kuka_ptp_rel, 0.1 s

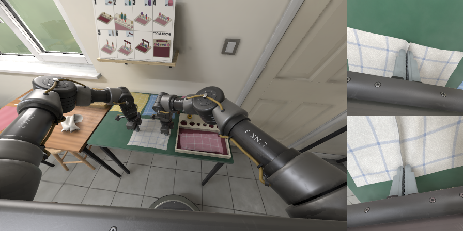R joints 83 -20 -124 49 -61 15 81, 540 68 793, 0 0 -100, 99 -10 0, 2. L joints 86 28 -120 81 -58 1 49, 560 270 793, 0 0 -100, 99 -10 0, 2. Torso joints 750. Base. Head 3 49. Camera 126 4 1444, 66 3 -75, 5 -100 0

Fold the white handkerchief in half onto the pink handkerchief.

R: GRIP(0.0)
L: GRIP(0.0)
